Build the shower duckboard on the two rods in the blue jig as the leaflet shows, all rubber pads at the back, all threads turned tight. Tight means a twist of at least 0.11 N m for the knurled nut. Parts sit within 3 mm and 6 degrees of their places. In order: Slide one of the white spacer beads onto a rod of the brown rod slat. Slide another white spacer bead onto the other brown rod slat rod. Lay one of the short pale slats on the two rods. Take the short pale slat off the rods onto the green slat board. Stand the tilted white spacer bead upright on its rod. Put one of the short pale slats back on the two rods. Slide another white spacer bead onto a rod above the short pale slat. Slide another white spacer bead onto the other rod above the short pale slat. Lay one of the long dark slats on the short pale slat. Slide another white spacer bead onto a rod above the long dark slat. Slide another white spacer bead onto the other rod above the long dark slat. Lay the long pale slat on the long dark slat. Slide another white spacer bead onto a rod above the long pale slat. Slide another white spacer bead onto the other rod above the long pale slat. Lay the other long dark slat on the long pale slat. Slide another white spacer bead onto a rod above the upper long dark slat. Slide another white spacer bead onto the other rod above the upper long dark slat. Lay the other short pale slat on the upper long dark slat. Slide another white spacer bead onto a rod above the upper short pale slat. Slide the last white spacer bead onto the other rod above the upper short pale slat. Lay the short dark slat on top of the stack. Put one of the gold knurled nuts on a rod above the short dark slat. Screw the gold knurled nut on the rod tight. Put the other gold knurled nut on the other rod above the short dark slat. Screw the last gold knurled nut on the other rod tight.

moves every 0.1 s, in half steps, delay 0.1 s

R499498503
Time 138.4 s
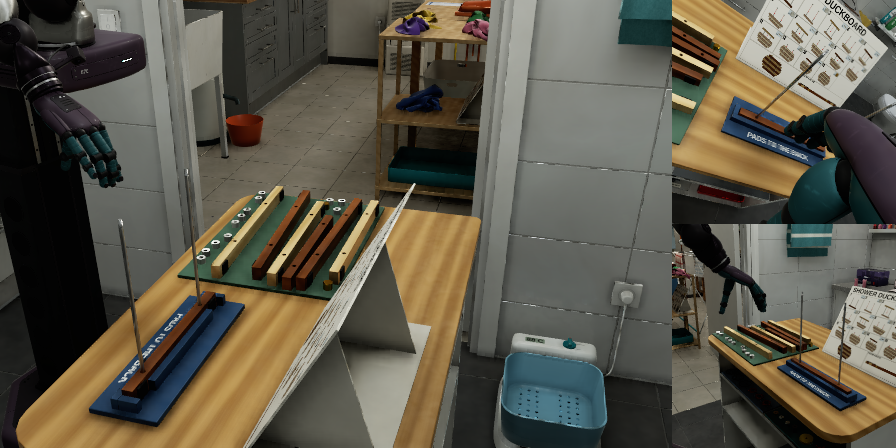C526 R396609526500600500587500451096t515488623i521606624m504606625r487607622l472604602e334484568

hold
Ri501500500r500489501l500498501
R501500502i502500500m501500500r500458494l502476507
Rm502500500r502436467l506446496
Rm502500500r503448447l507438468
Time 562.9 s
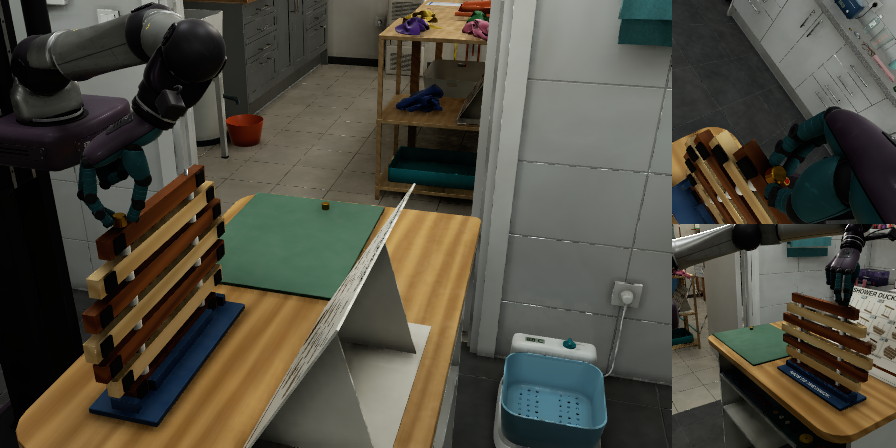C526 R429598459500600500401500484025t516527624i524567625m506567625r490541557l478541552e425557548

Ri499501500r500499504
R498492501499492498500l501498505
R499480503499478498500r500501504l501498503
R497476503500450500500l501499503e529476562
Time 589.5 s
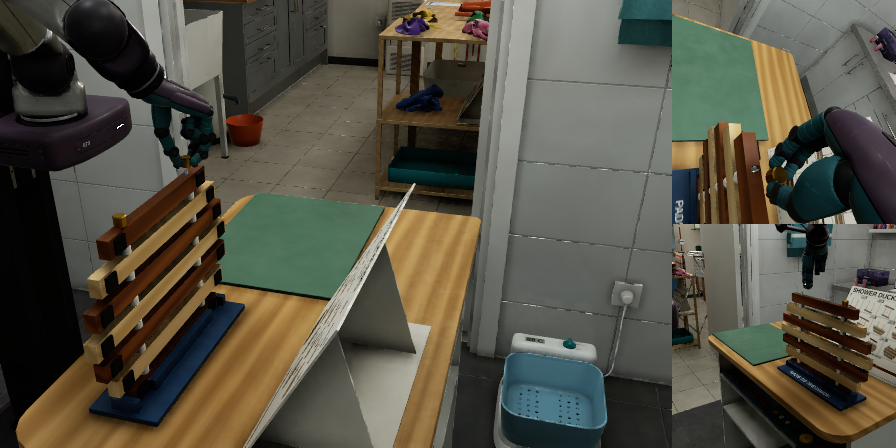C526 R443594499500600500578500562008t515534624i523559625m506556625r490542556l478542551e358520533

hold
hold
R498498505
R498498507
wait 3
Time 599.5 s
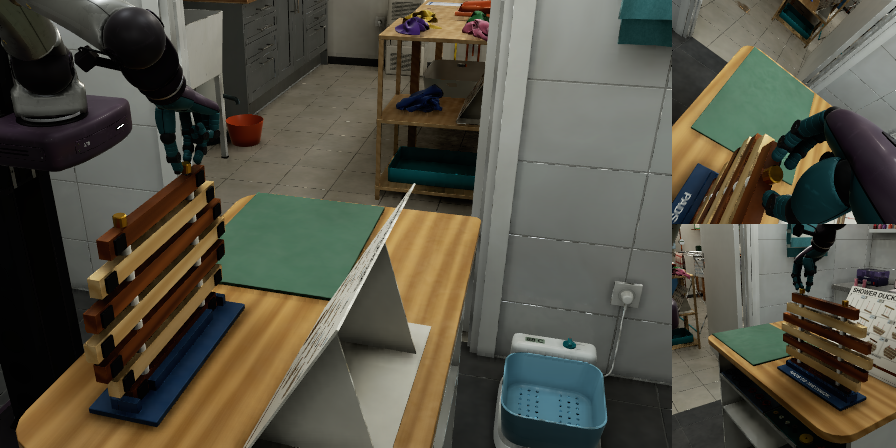C526 R442597503500600500530500596029t515525625i524569625m506569625r490540566l478539559e371526530

hold
R499502503500500500500
hold
hold
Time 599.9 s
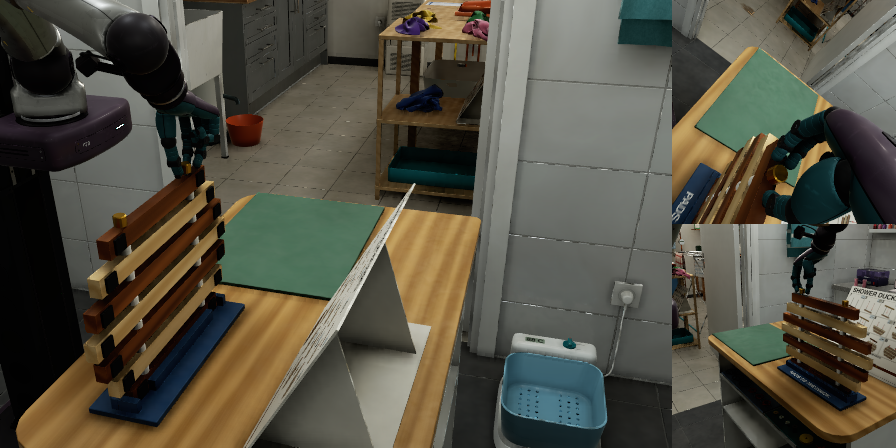C526 R442598503500600500530500596029t515525625i524569625m506569625r490540566l478539559e371526529

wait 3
R499498503
hold
hold
Rt500505500i500495500m500496500
R500498504500502500500
R500498504500512500500t500505500i500495500m500496500
R497498503500528500500t500505500i500495500m500496500
R494498502500550500500t500504500i500495500m500496500
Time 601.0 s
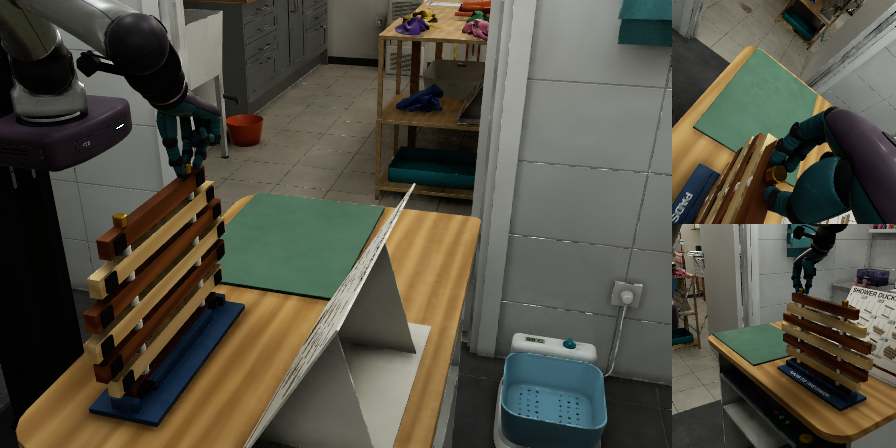C526 R442598503500600500534500594019t515530625i524563625m506565625r490540566l478539559e370525530

R494498502500568500500t500505500i500495500m500496500
R497498503500586500500t500505500i500499500m500496501
R497498503500598500500t500500499m500496501
R497498503500606500500t500503499i499497499m501500500
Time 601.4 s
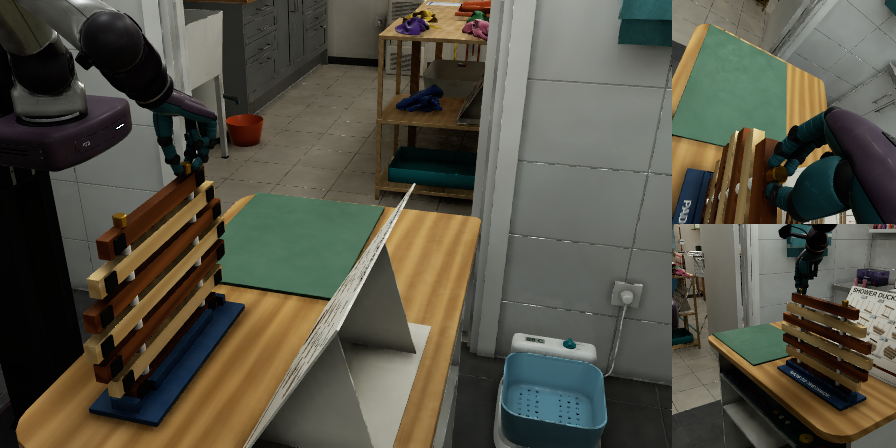C526 R442598503499600500571500570012t515534625i524560626m506560626r490540566l478539559e362516538

R497498503498608501500t501508497i499494498m500499498r500500499
R497498503497608499500t502513496i498492498m500497497r500500497l501500497
R497498503497608499500t503515495i498491497m499494496
R497498503497608499500t503514496r500500497
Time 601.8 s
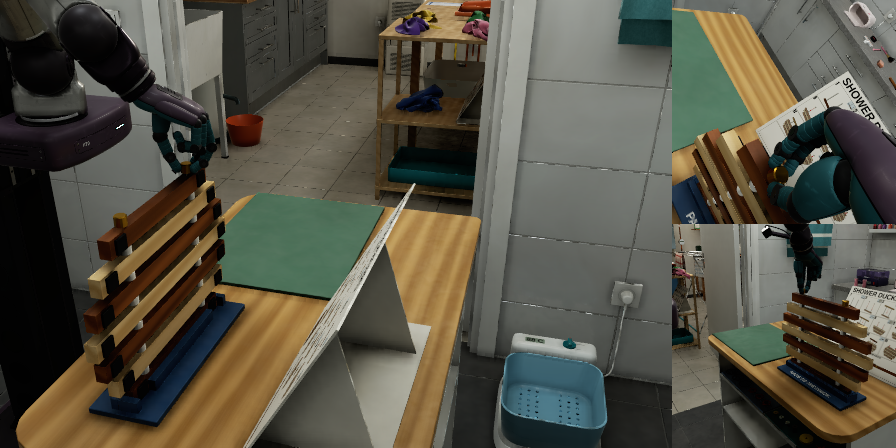C526 R442598503499600501599501510009t514535624i524559626m506560625r490540564l479539558e360504554

R497498503498606501500m500494498r500500497l501501497
R499498503498594501500m500495498
R499498503497578499500r500500497
R499498503497568499500m500495498r500501497l500500498
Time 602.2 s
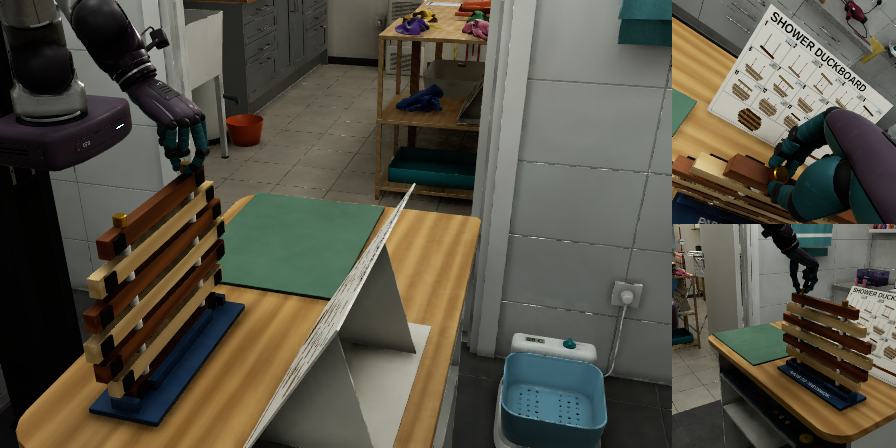C526 R442598504499600501586501449009t514535624i524559625m506559624r490540561l479540554e367498570

R499498503500564500500
R499498503500564500500
R501498502500562500500r500501498l500501498
R499498503498564501500
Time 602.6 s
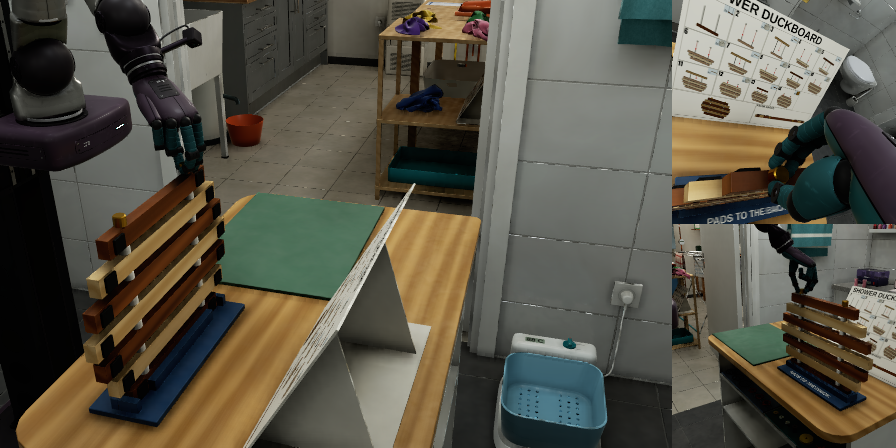C526 R442598504501600501555500416009t514536624i524559625m506559625r490541558l479540552e376497581

R499498503499574503500
R501498502499584503500t504513496r499501499l500501499
R501498502499594503500
R500498500499602503500
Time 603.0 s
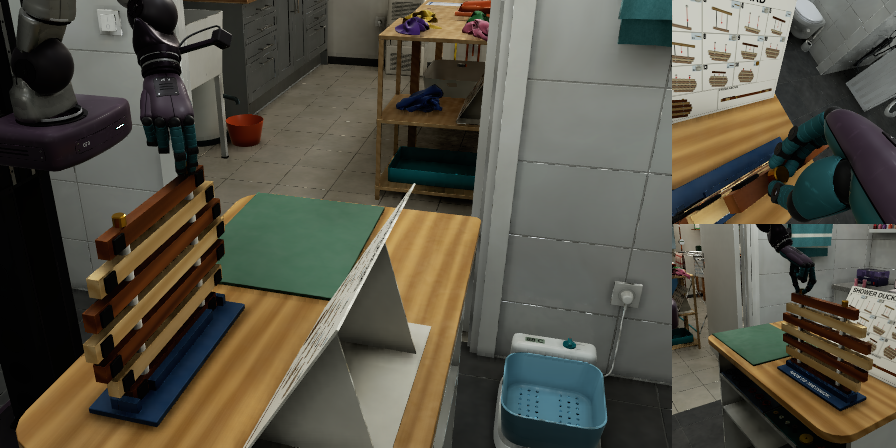C526 R442598504501600501515501401009t514536624i524559626m506559625r490542556l478541551e389500591

R500498500499608503500
R500498500499610503500
R501498502499610503500
R501498502501608502500
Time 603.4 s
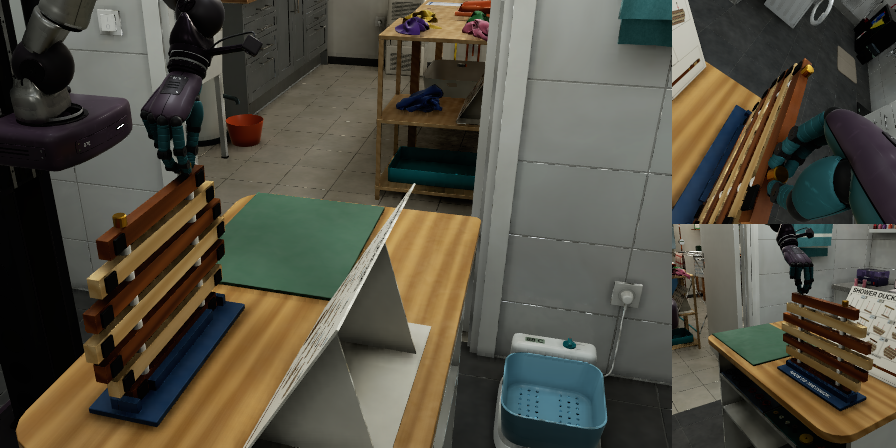C526 R442598504501600500451500413009t515535624i524559626m506559625r490542556l478542551e407510594

R500498500503600501500
R500498500503590501500
R498498501503572501500
R498498501503554501500
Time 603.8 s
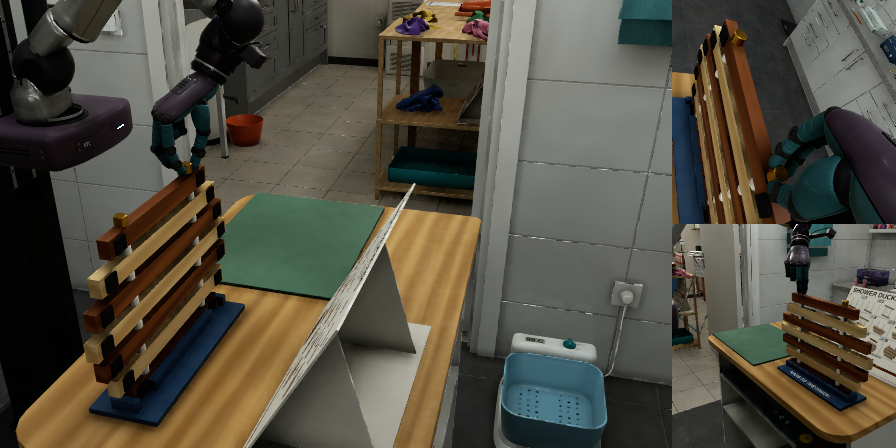C526 R443598504501600499408500462009t515536624i524560626m506559625r490542556l478542551e419521588

R498498501503532501500
hold
hold
R497498503
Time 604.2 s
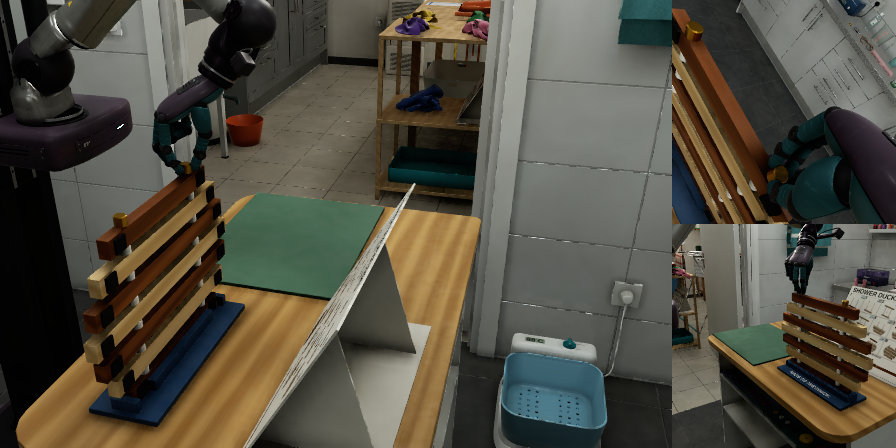C526 R443598504500600500403500475009t515536624i524560626m506559625r490542556l478542551e421524585

R497498503500500500500
hold
Rt501511497i499492498r500501500
Rt500504499i499497499m500498499
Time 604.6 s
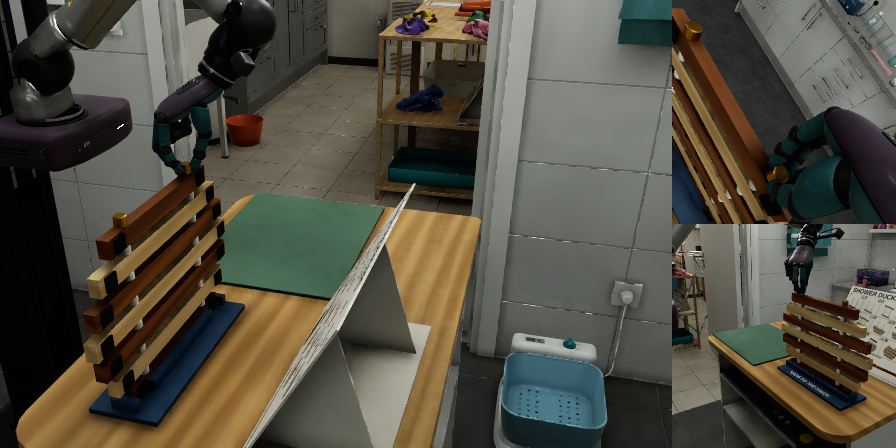C526 R443598504500600500403500475009t515536624i524560626m506559625r490543556l478542551e421524585

Rt500499500i500501500m500501500r500499500
R498498501t500497500i499503500m500503500r500499500
Rt500495500i500504500m500505500
Rt500490500i500508499m500509500r500500503l501498502
Rt500492500i500507499m500506500r500499504l501498505
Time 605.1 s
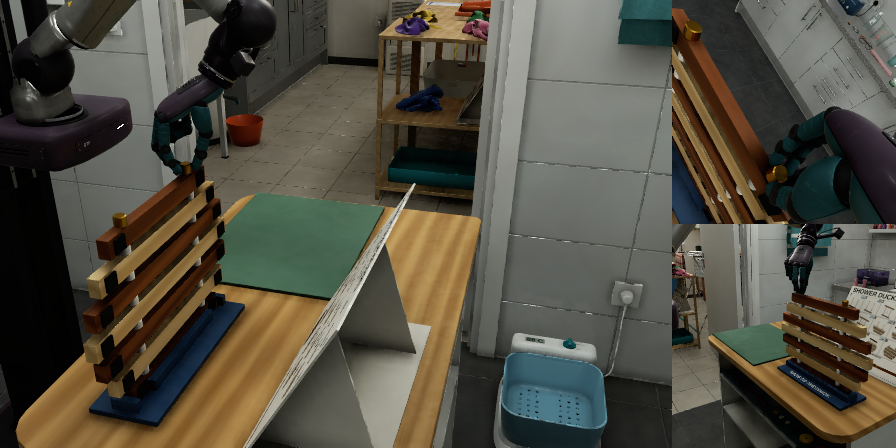C526 R443598504500600500403500475020t515530624i524565626m506565625r490542557l478541551e421524585

Rt500495500i500504500r500497505l500499504
Rr500499506l500499503
R498488501500488500500i500499500l500501503
R498476501500472500500r500501503l500500503
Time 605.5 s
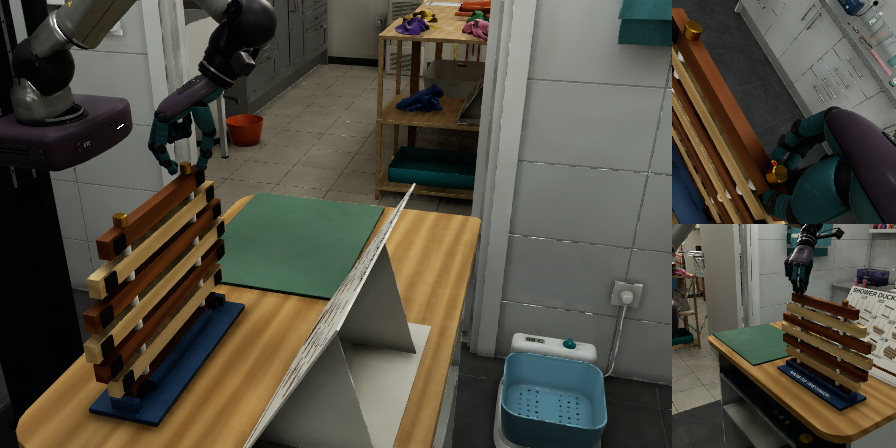C526 R443598504500600500403500475028t515525624i524569626m506568625r490540563l478539555e421523585

R496476501500438500500r500500502
R494486500499408498500l500500502
R494494502500386500500r500500501
R496498501500378500500l501500501
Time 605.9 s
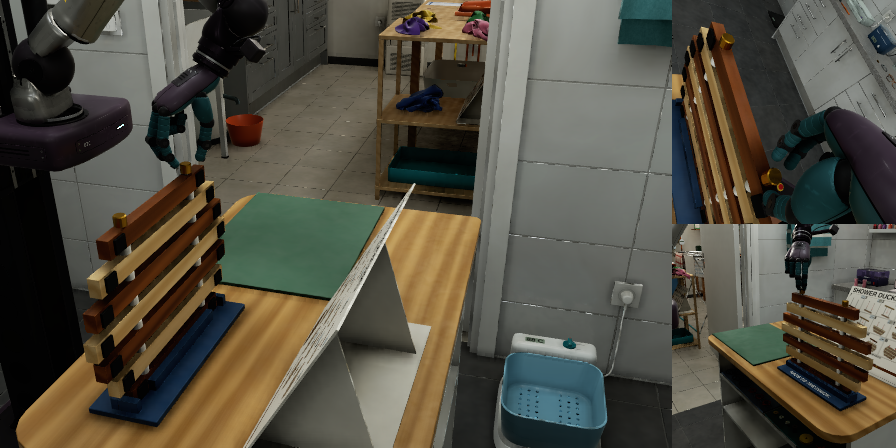C526 R442595504500600500422500438028t515525624i524568625m506568625r490540565l478540558e411513593

R498500501500376500500
R498500501499376498500
R496500501499382498500l500499501
R496500501499390498500
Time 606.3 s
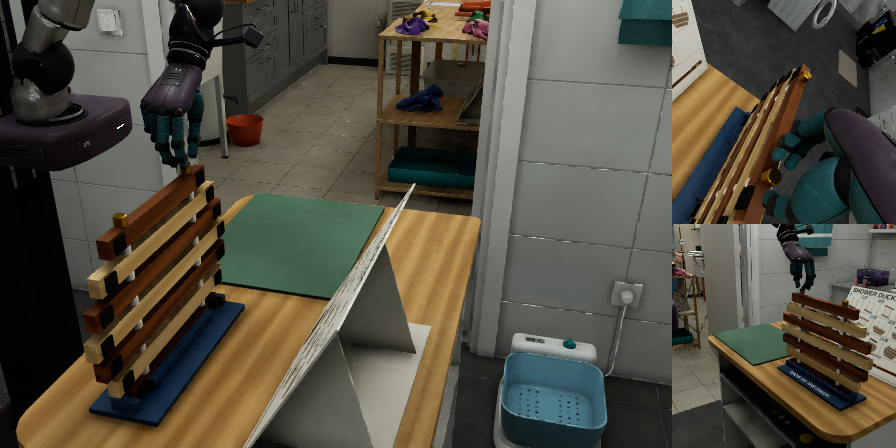C526 R442595504500600501497501400028t515525624i524568625m506568625r490540566l479540559e391501593

R496498500499400498500
R497498497499414498500
R495496498499424498500
R497496497499430498500
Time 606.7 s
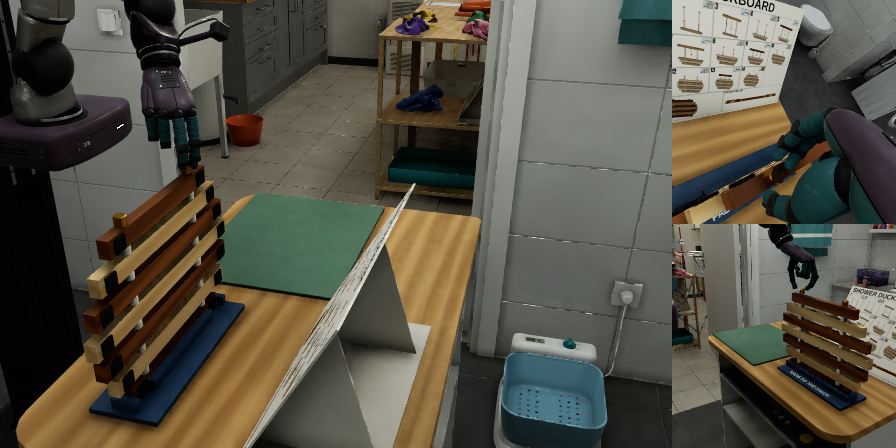C526 R442595504499600501551501414028t515525624i524568625m506568625r490540566l478539560e377497584

R497496499499430498500
R497496497499428498500
R497496499501428497500
R499496498501420497500
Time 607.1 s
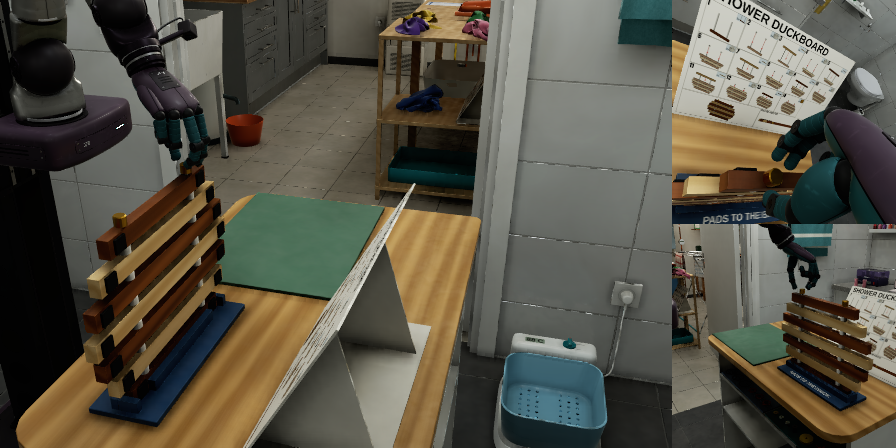C526 R441595504498600500580501440028t515525624i524568625m506568625r490540566l478539560e369497574

R499498498503406497500
R499498496503390497500
R499496496503382497500
R499496498503378497500
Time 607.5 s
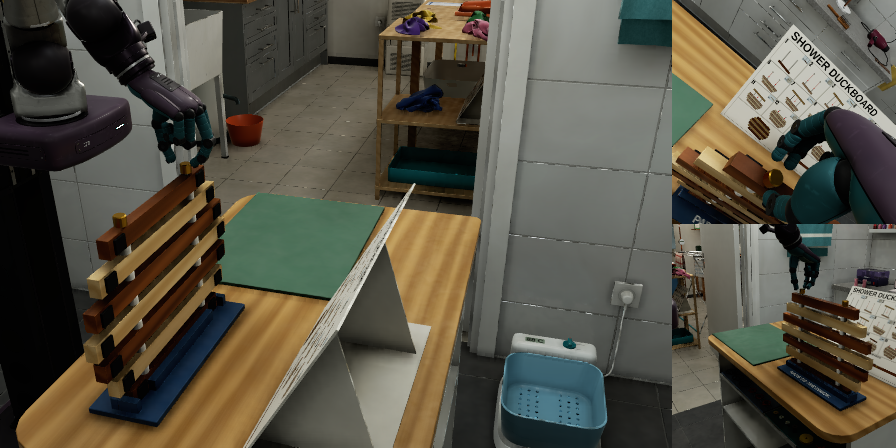C526 R442595504498600500600502496028t515525624i524568625m506568625r490540566l478539560e365502559

R499498498501376497500
R499500498501376497500
R499500498502376499500
R498502501503388501500
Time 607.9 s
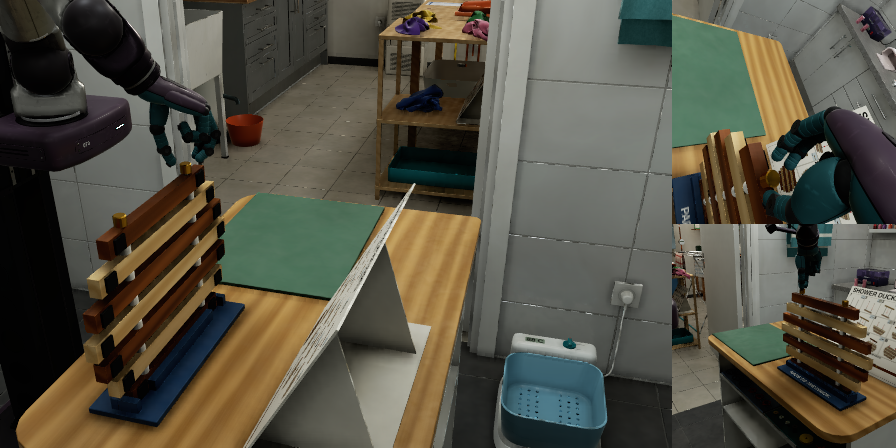C526 R442595503500600499567501574028t515525624i524569625m506568625r490540566l478539560e369514541

R498506501503412501500
R496512501503442501500
R496516501
R497516503501490502500
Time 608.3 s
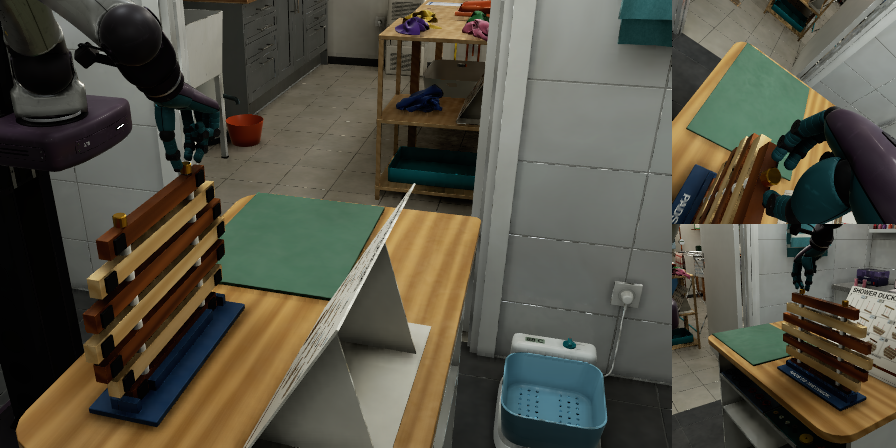C526 R442597503500600500530500595028t515525624i524569625m506568625r490540566l478539560e375522534

hold
R499502503
hold
Rt500505500i500495500m500496500
hold
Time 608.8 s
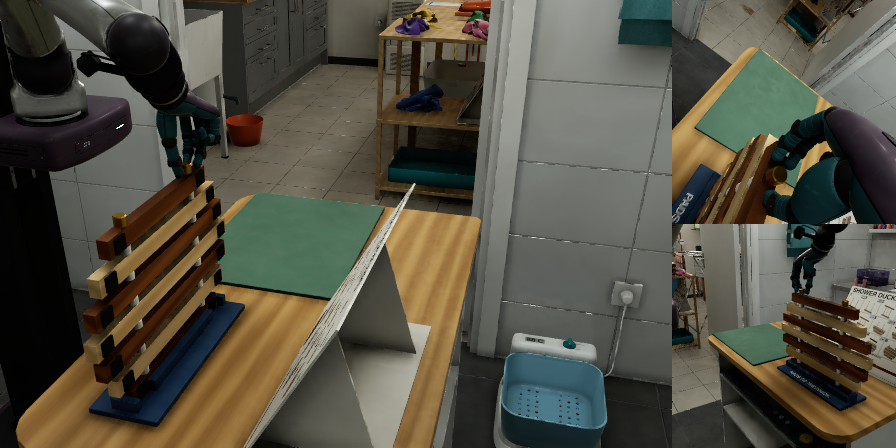C526 R442598503500600500530500596028t515525624i524568625m506568625r490540566l478539560e376523533

Rt500505500i500495500
Rt500504500i500495500m500496500
Rt500504500i500495500m500496501
Rt500504500i500495500m500496501
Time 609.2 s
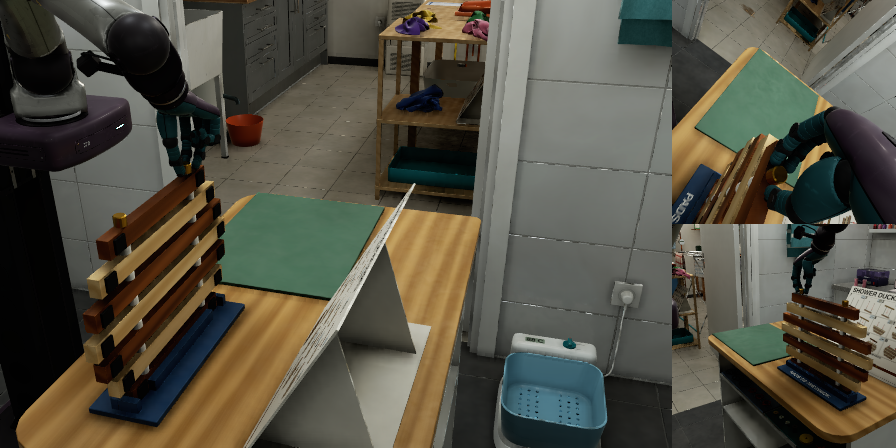C526 R442598503500600500530500596015t515532624i524561625m506562625r490540566l478539560e376523533

Rt500504500m500495500
Rt500501500i499499500m500499500
Rt500505499i499497499m500498499r500500499l501500499
Rt501509497i499495498m500497498r500500497l501500497
R498500501500504500500t501510497i499494498m500496498
